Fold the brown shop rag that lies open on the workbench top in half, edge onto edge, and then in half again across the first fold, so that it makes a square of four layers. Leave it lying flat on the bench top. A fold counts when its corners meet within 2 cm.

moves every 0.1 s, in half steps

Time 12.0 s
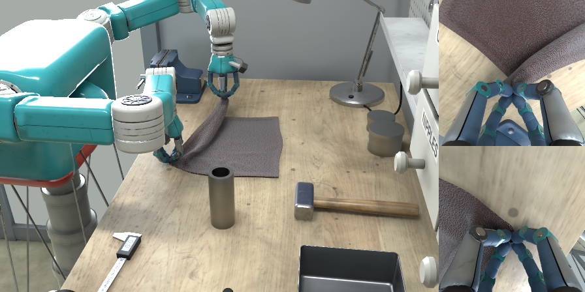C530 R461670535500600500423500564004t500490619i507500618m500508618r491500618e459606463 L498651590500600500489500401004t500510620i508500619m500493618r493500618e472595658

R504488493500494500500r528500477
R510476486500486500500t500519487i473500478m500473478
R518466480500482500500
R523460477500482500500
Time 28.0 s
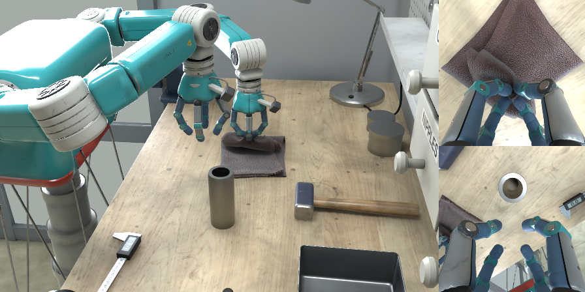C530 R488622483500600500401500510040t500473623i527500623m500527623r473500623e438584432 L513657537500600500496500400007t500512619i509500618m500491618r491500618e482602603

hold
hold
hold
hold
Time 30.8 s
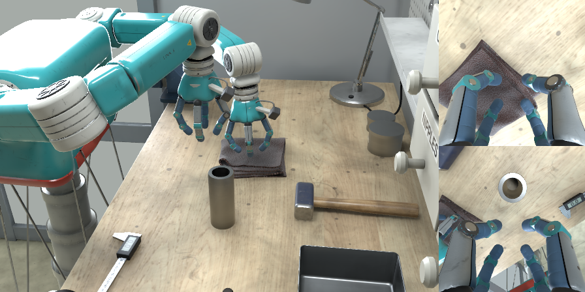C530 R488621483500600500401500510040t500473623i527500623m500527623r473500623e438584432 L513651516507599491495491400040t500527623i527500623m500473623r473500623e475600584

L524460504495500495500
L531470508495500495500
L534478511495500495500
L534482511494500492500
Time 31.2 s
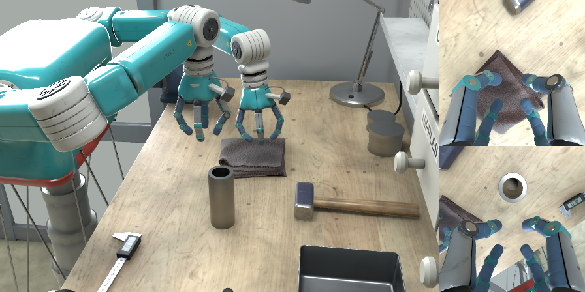C530 R488622483500600500401500510040t500473623i527500623m500527623r473500623e438584432 L520645517511599487495488401040t500527623i527500623m500473623r473500623e475597585

L530488510494500492500
L526492511495500495500
L516494509
hold
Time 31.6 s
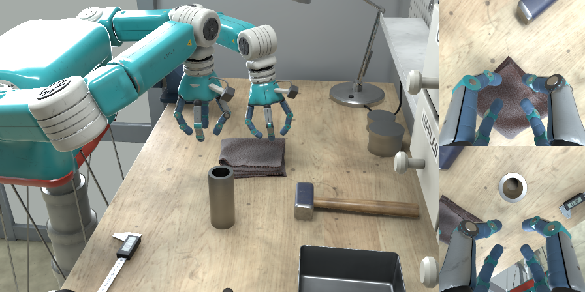C530 R488622483500600500401500510040t500473623i527500623m500527623r473500623e438584432 L526644519514598485495485401040t500527623i527500623m500473623r473500623e476597586

hold
hold
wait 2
L479500503501500502500t500497499i496500499m500503499r503500499
L459502506505500503500t500491497i488500496m500512496r512500496
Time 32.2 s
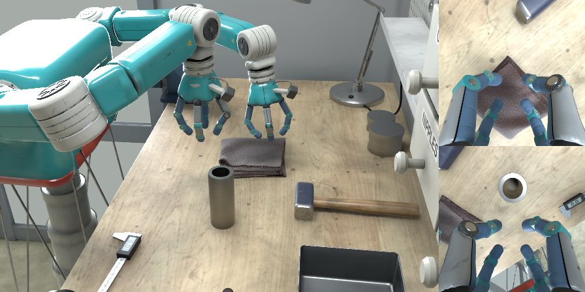C530 R488622482500600500401500510040t500473623i527500623m500527623r473500623e438584432 L524644519514598485495486401039t500526623i527500623m500473623r474500623e476597587

L448506507507500504500t500496499i495500499m500505499r504500499
L447512506507500506500t500492497i488500496m500512496r512500496
L445518506504500507500t500504502i505500502m500495502r495500502
L444524508505500505500
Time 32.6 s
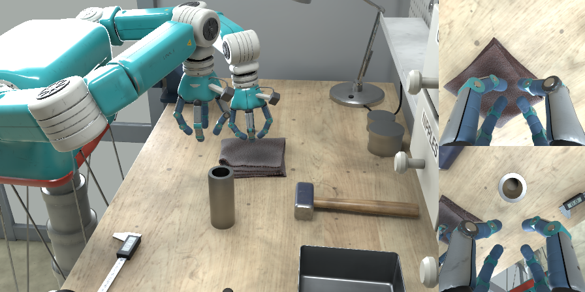C530 R488622482500600500401500510040t500473623i527500623m500527623r473500623e438584432 L513647521510599489495490401023t500519621i517500620m500483620r483500620e478597593

L442530509507500506500
L444534508507500506500
L453540506507500506500
L466540503507500506500
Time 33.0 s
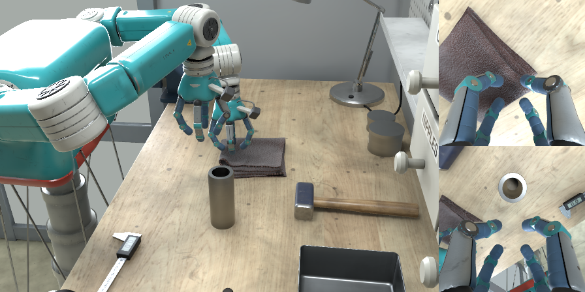C530 R488621483500600500401500510040t500473623i527500623m500527623r473500623e438584432 L502654522506600493495494400035t500524623i524500623m500476623r476500623e480600596

L481538501505500505500
L492536500505500505500
L500528500507500506500
L500520500507500506500t500496499i496500500m500504500r503500500
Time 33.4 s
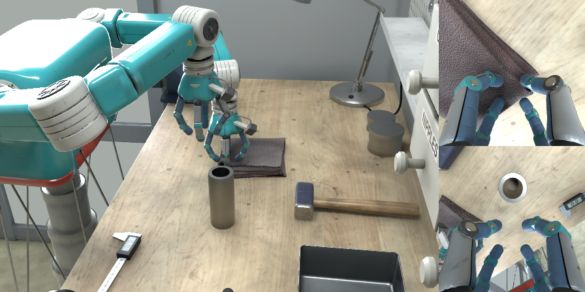C530 R488622483500600500401500510040t500473623i527500623m500527623r473500623e438584432 L499663523501600498496499400036t500525623i524500623m500475623r475500623e479604593

L499510502r504500500
L501502502t500495500i495500500m500504500
L501498502t500496500i495500500m500505500r504500500
L501498502t500492500i491500500m500508500r508500500
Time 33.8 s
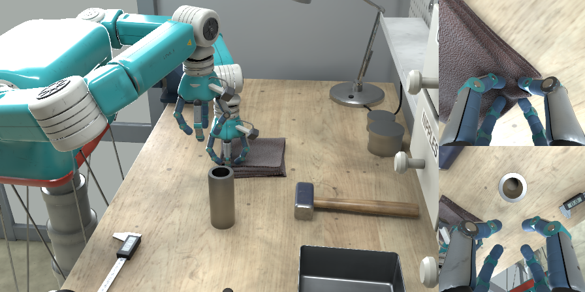C530 R488621483500600500401500510040t500473623i527500623m500527623r473500623e438584432 L500665523500600500496500400027t500520623i520500623m500479623r479500623e479605592

L501498504t500495500i495500500r510500500
L501498504t500495500i494500500r505500500
L501496504t500495500i494500500m500506500r505500500
L501496504i494500500m500506500r505500500
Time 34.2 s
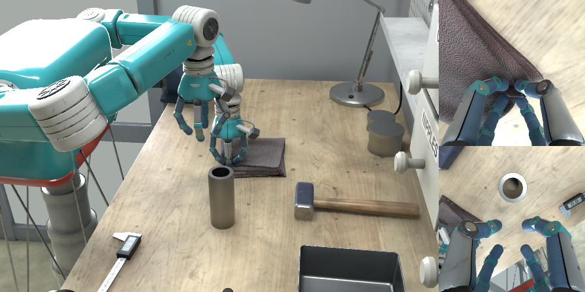C530 R488622483500600500401500510040t500473623i527500623m500527623r473500623e438584432 L500665524500600500496500400015t500514623i514500624m500485624r485500623e479605593

Lt500495500i494500500m500506500
Lt500494499i493500499m500507499r506500499
Lt500494499i492500499m500508499r507500499
Li491500499m500508499r508500499
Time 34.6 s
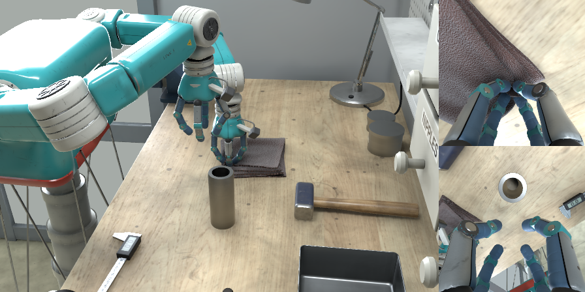C530 R488622483500600500401500510040t500473623i527500623m500527623r473500623e438584432 L500665524500600500496500400010t500511624i511500625m500488625r487500625e479605593

L499492496t500498499i496500498m500510499r509500499
L499486489t500490495i485500492m500514492r514500493
L498486483t500479487i469500478m500530478r530500479
L499492481t500470478i459500463m500541462r540500463
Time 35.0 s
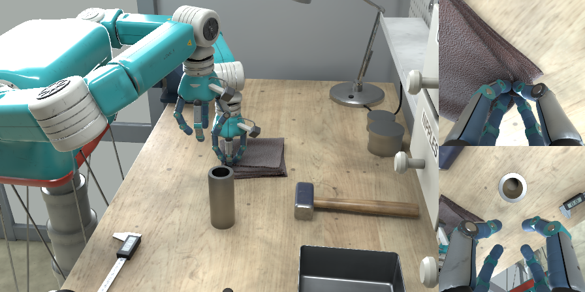C530 R488622483500600500401500510040t500473623i527500623m500527623r473500623e438584432 L501663522500600500496500400006t500510624i510500625m500490626r489500626e478604591

L500500484t500468476i457500459m500542458r542500459
L499504487t500470476i458500460m500541459r540500460
L498502491t500480485i469500474m500531473r530500474
Lt500501495i495500492m500505491r505500491
